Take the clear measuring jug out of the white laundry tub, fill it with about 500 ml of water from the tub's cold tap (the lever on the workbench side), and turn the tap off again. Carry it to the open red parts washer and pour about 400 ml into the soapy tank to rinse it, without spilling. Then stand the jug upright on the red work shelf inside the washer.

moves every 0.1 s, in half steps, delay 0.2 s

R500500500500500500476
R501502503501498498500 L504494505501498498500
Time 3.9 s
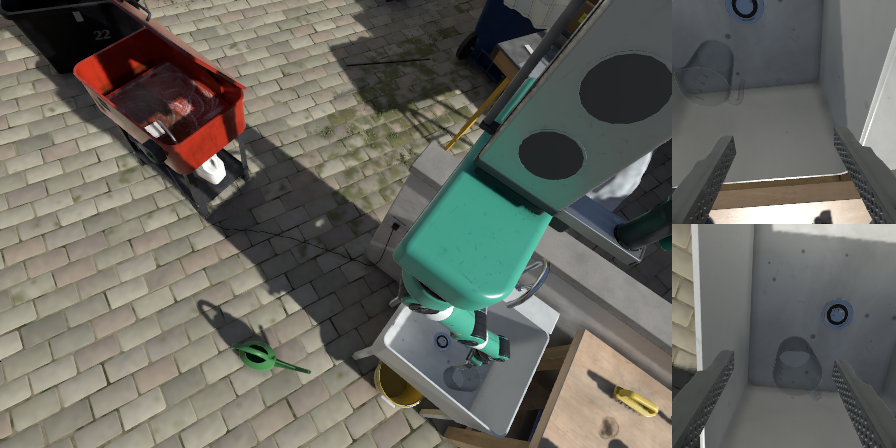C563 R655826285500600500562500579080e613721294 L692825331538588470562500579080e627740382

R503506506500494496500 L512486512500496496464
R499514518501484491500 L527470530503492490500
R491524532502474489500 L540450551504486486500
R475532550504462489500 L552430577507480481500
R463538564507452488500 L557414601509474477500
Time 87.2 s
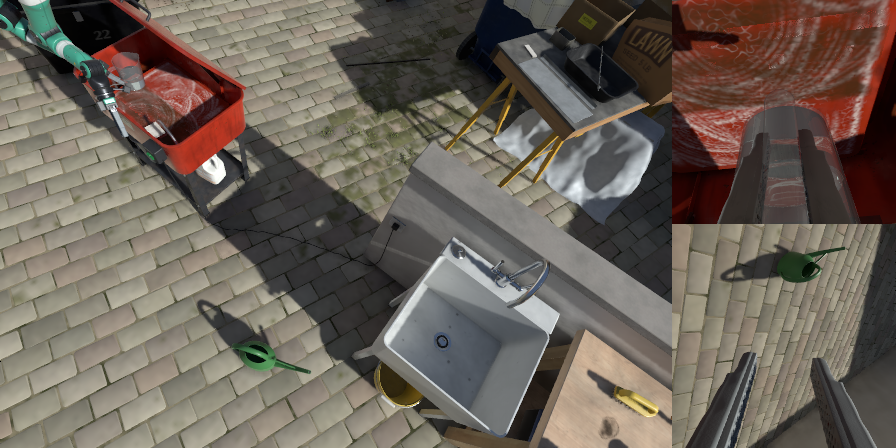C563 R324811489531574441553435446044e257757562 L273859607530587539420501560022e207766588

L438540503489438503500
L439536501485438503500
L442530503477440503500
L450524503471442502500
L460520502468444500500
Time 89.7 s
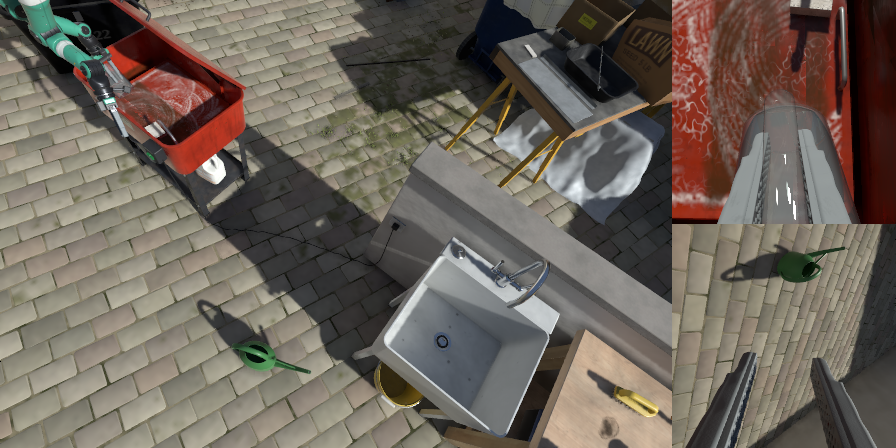C563 R324811489531574441553435446044e257757562 L267865616535591479446501416022e215764601

L499492513495488493500
L498492515495488493500
L496492514495488493500
L496492514495488493500
L495492513495488493500
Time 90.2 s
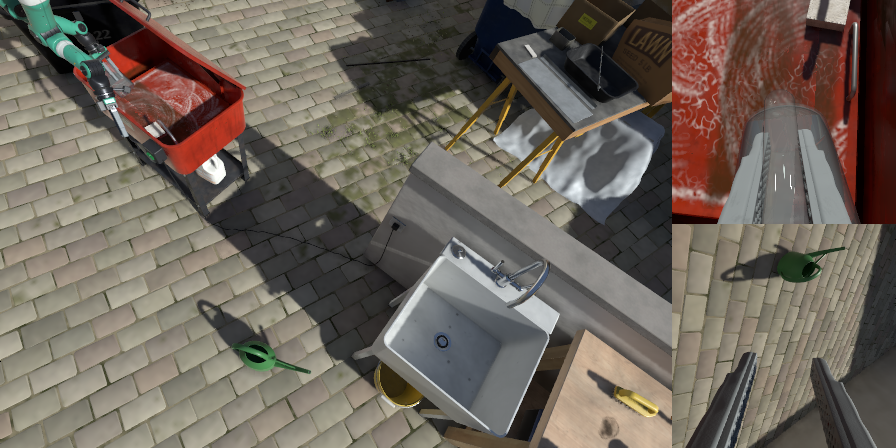C563 R325811489531574441553435446044e257757562 L267864618542588479454501411022e213764602

L495492513495488493500
L495492513496486491500
L495492513496486491500
L495492513496486491500
L495492513496488491500
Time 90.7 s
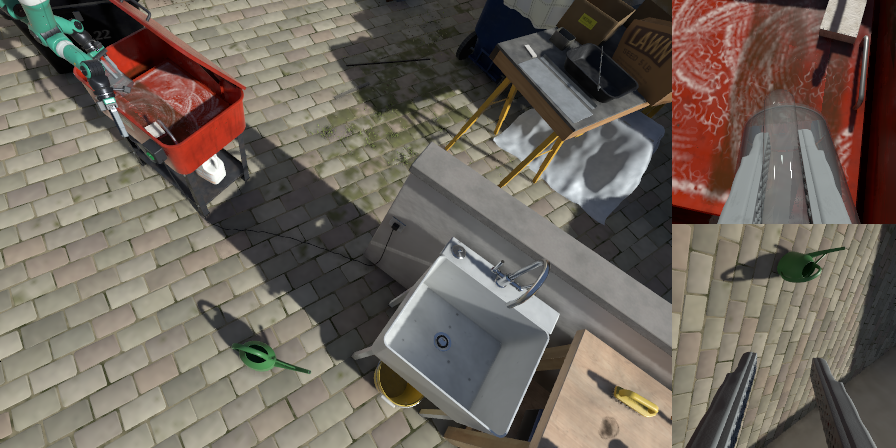C563 R325811489531574441553435446044e257757562 L266863621550584480462501408022e211765602

L493494512496488491500
L491494511496488491500
L491494511498488492500
L491494511498488492500
L491494511498488492500
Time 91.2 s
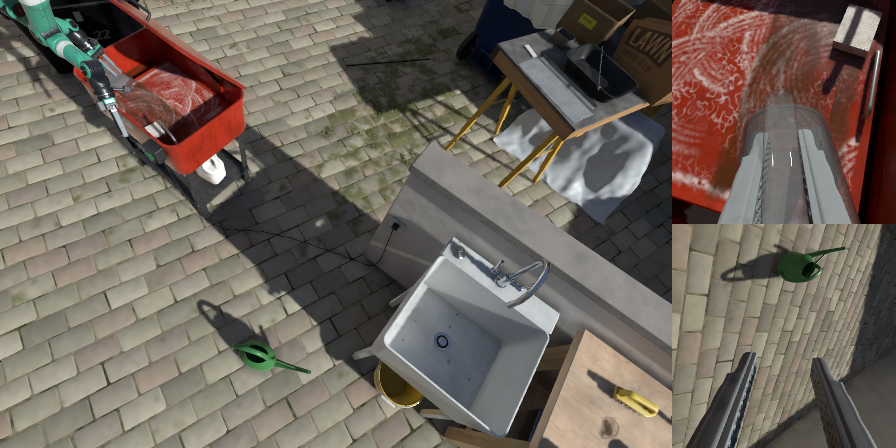C563 R325811489531574441553435446044e257757562 L265861623558580482470500405022e208765602

L493494512496488491500
L491496511498488492500
L492496509500492493500
L496498507500494496500
L498498503
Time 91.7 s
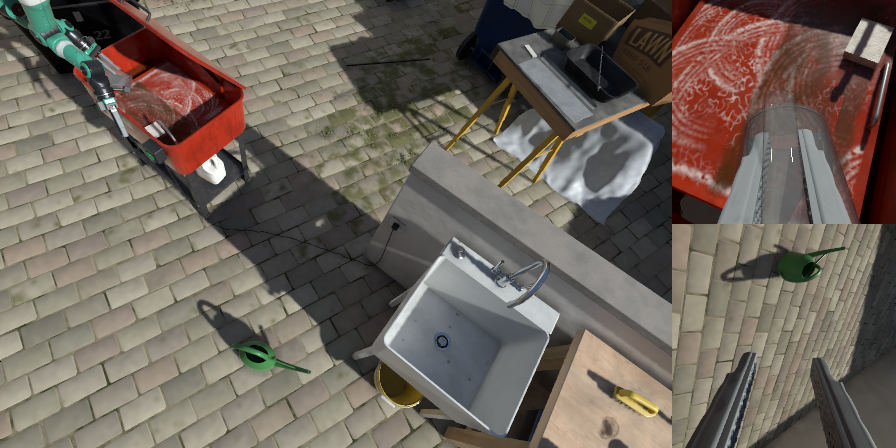C563 R325811489531574441553435446044e257757562 L263860625564576486478500403022e207765601

hold
hold
hold
hold
hold
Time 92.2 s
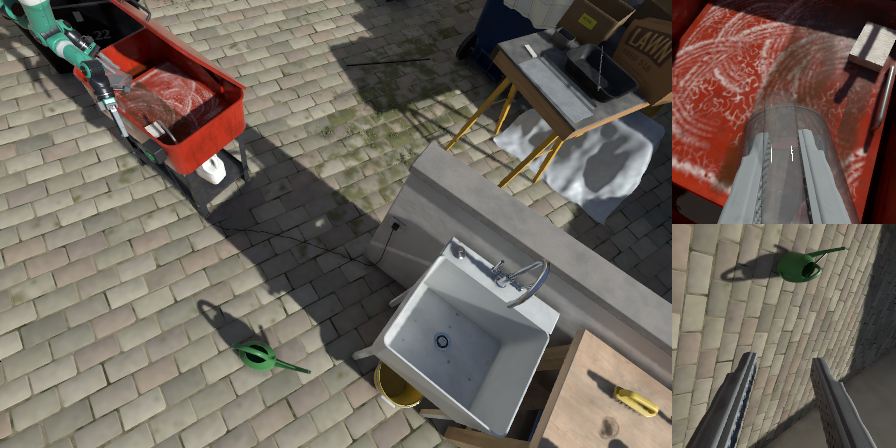C563 R325811489531574441553435446044e257757562 L263860626565575487480501402022e206765601

hold
hold
L502502497499504502500
L506504490500510507500
L511510481503520515500
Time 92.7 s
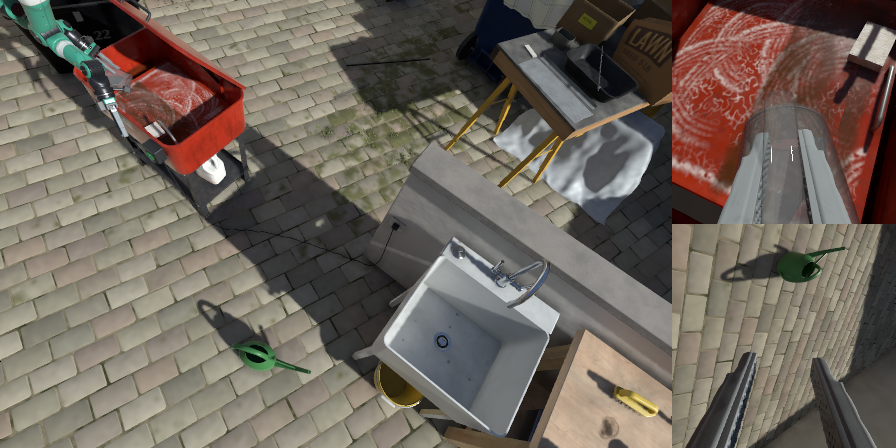C563 R325811489531574441553435446044e257757562 L263860625565575487480501402022e206765601

L514514471506530525500
L509520461511540532500
L498526452517550535500
L481530449523556536500
L467532450524558537500
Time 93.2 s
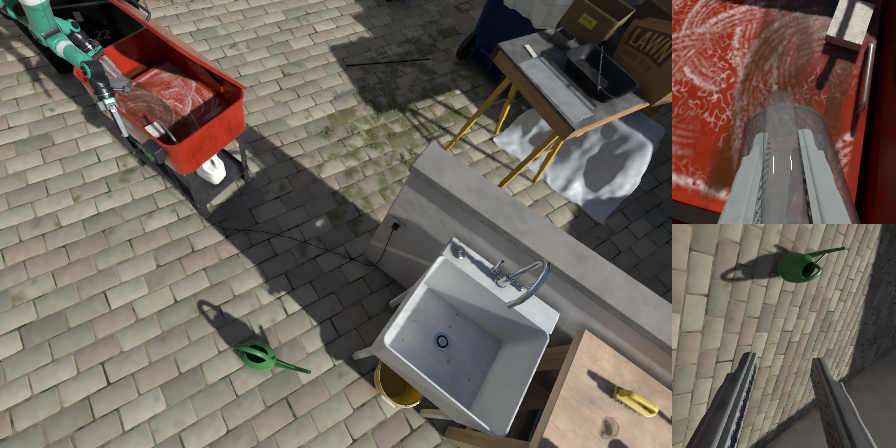C563 R325811489531574441553435446044e257757562 L265863620551584480463500407022e209765602

L457532459529560538500
L454528468531560534500
L459522483535562532500
L467516497537562528500
L481508509539562528500
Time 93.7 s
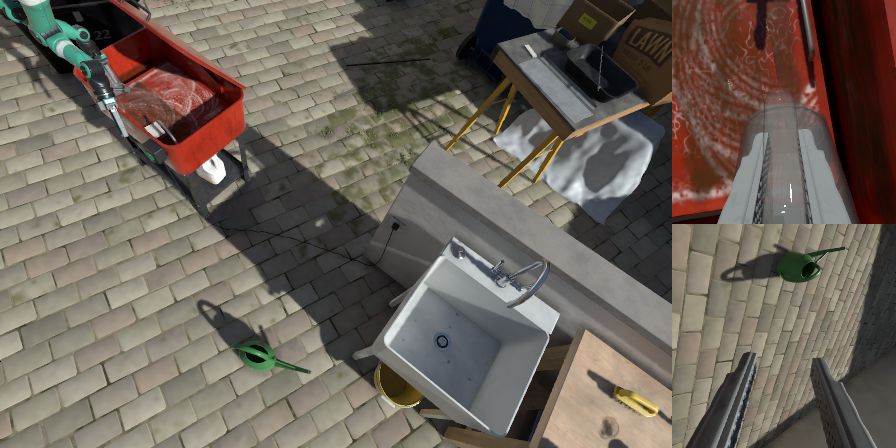C563 R325811489531574441553435446044e257757562 L258870612519597482429501430022e213765599

L493502519541562524500
L512494528544560519500
L525488533546560516500
L541482538547562511500
L552476542544562507500
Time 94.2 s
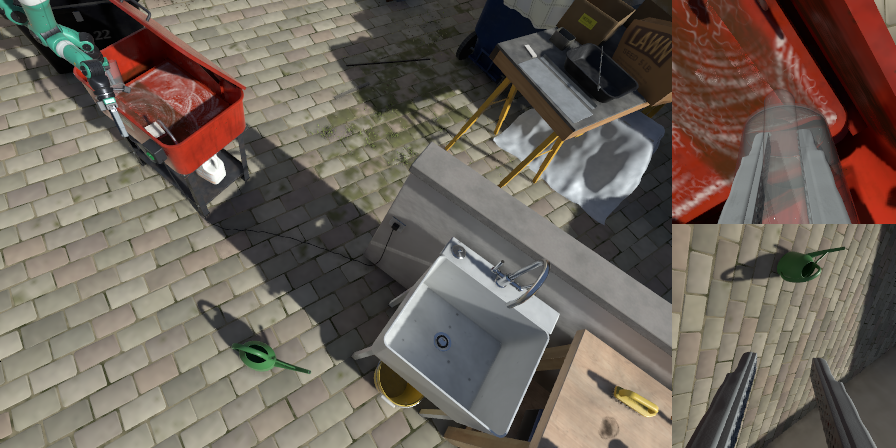C563 R325811489531574441553435446044e257757562 L255871614499600507406501466022e217765595

L551476548539564504500
L545476554532564500500
L532480560526566499500
L521484563520568498500
L515486562516568496500
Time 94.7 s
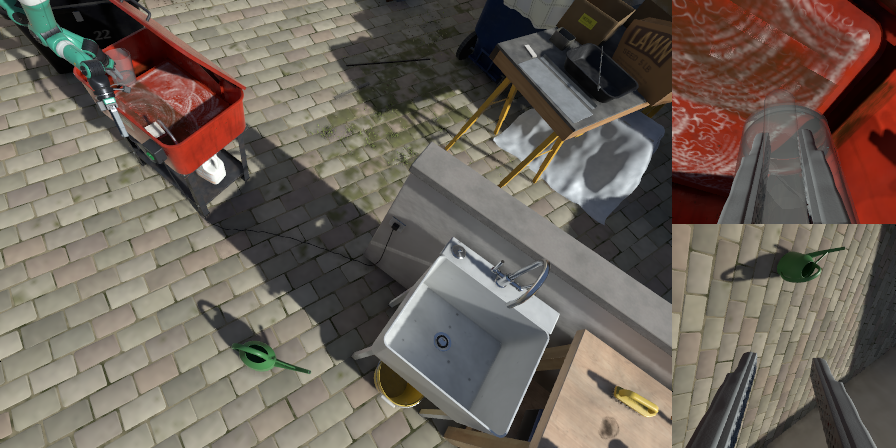C563 R325811489531574441553435446044e257757562 L264867623505594534400502510022e222763593

L512486558515570495500
L512486551513568494500
L511486544513568494500
L511484537512568491500
L511484529512566491500
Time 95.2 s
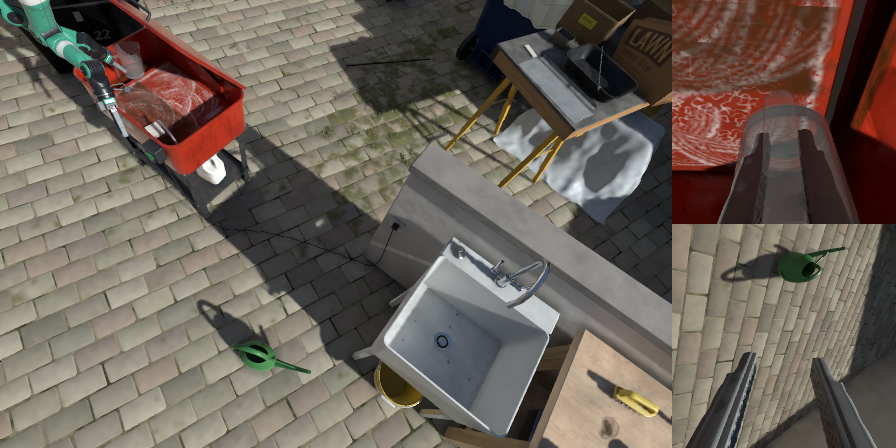C563 R324811489531575441553435446044e257757562 L267865634525590535416502555022e214765594

L507484523512562491500
L506484517511556490500
L505486512510546492500
L500490507506534494500
L502494504505520496500
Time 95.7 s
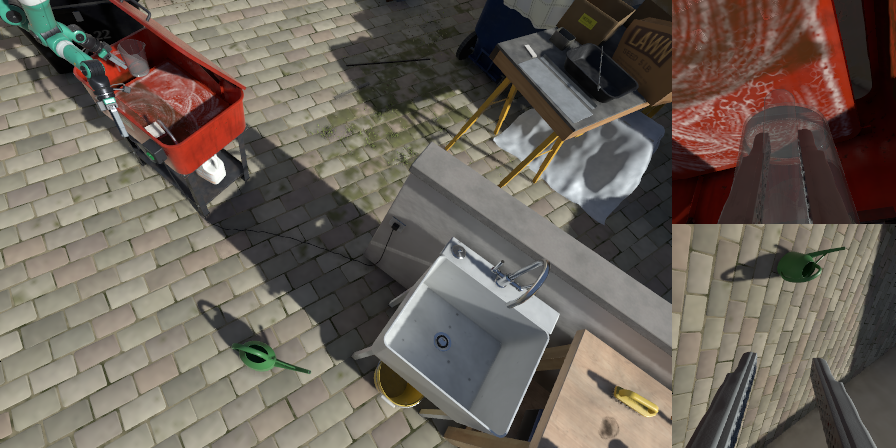C563 R325811489531574441553435446044e257757562 L269862639544586525447502585022e209766595

hold
hold
L500498500
L500498500501500498500
hold
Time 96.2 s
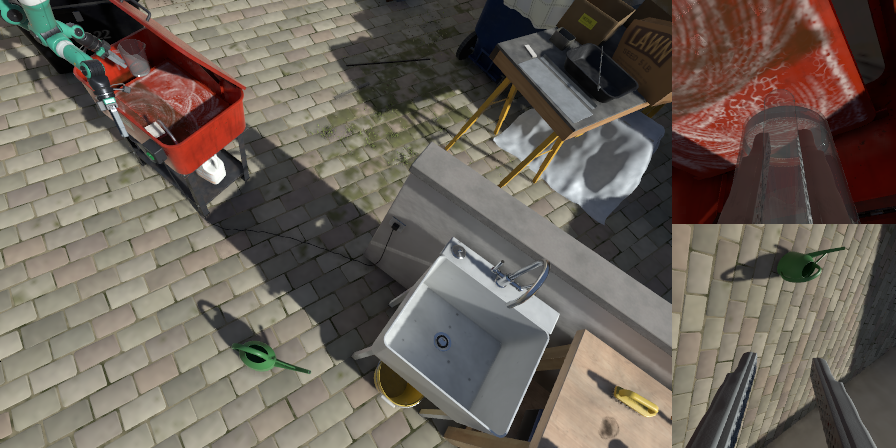C563 R325811489531574441553435446044e257757562 L270861640548585522457501590022e208766596

hold
R500504500 L500502500
R500514500e498514499 L500512500e498514499
R500530500e498530499 L500528500e497532498
R500548500e498546499 L500546500e500548500
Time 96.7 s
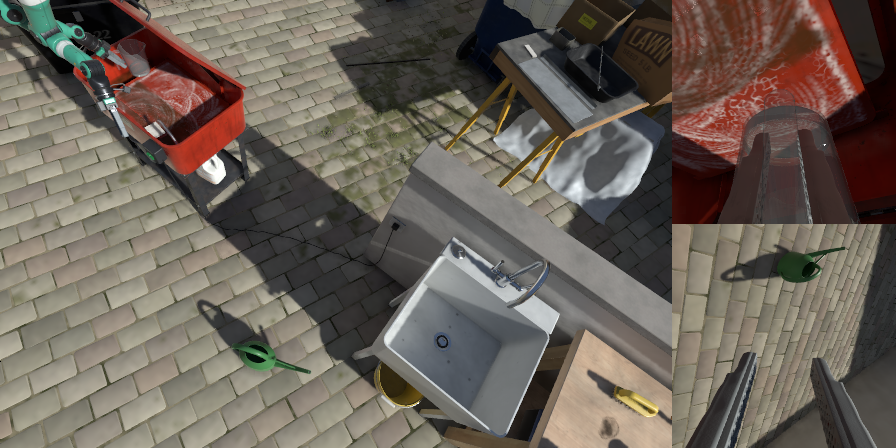C563 R324811489531574441553435446044e257757562 L269862640548585522457501590022e208766596

R500564500e501554498 L500562500e508552507
R502564501e500556500 L502562501e508554507
R502562501e500556500 L502560501e506554506
R502556501e498556499 L502554501e500556500
R499556502e500556500 L500554500e497556498
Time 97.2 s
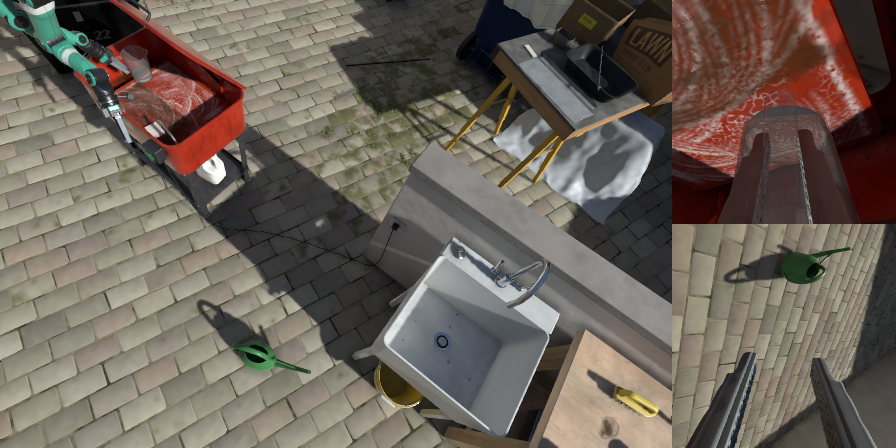C563 R325821489531574441553435446044e258765561 L270872640548585522457501590022e209773597

R499556502e500556500 L500554500e497558498
R500554500e500556500 L500554500e497558498
R500550500e500556500 L500550500e492558493
R500538500e499552502 L500536500e486556487
L500520500
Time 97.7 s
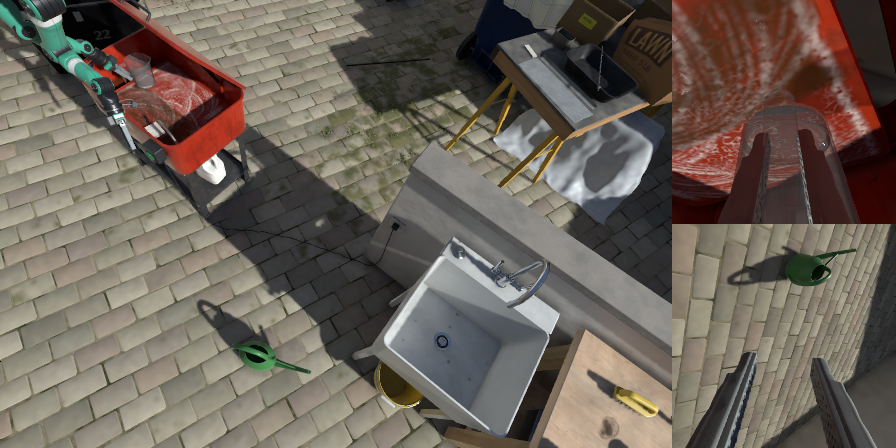C563 R325832489531574441553435446044e257776561 L269883640548585522457501590022e210785598

hold
hold
hold
L500508500501500498500
L502516501
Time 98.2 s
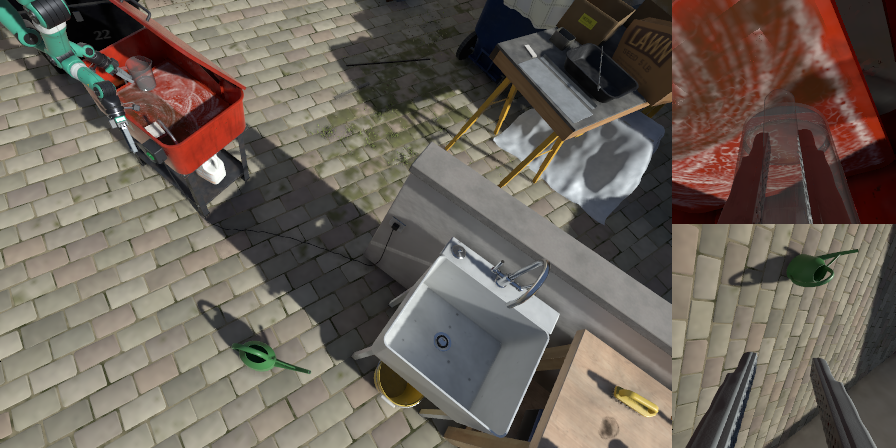C563 R325836489531574441553435446044e257783561 L269887640548585522457501590022e208791596

L503524499
L502526501503500499500
L500524500
L500518500502500501540
L500510500
